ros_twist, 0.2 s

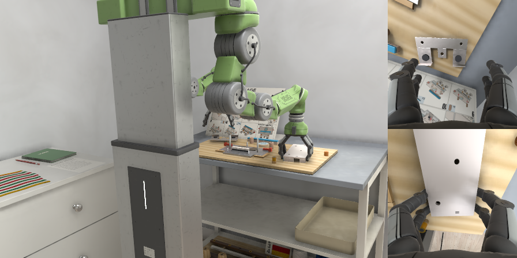R 487 -240 32, 0 0 -100, 17 -99 0, 83, tips 18 -50 147, 18 49 147, -18 49 147, -18 -50 146. L 659 244 100, 0 0 -100, -38 93 0, 126, tips 18 74 147, 18 -74 146, -18 -74 147, -18 74 147. Base. Camera -973 -782 485, 79 58 -21, 58 -81 -5

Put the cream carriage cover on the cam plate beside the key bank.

right_twist: {linear: {x: 0.000, y: 0.000, z: 0.035}, angular: {x: 0.00, y: 0.00, z: 0.00}}
right_gripper: {position: 0.068}
right_thumb: {thumb_x: 0.000, thumb_y: 0.000, thumb_z: 0.000}
right_index: {index_x: 0.000, index_y: 0.000, index_z: 0.000}
right_middle: {middle_x: 0.000, middle_y: 0.000, middle_z: 0.000}
right_ring: {ring_x: 0.000, ring_y: 0.000, ring_z: 0.000}
left_twist: {linear: {x: 0.000, y: 0.000, z: 0.000}, angular: {x: 0.00, y: 0.00, z: 0.00}}
left_gripper: {position: 0.126}
left_thumb: {thumb_x: 0.000, thumb_y: 0.000, thumb_z: 0.000}
left_index: {index_x: 0.000, index_y: 0.000, index_z: 0.000}
left_middle: {middle_x: 0.000, middle_y: 0.000, middle_z: 0.000}
left_ring: {ring_x: 0.000, ring_y: 0.000, ring_z: 0.000}
cmd_vel: {linear: {x: 0.000, y: 0.000}, angular: {z: 0.00}}
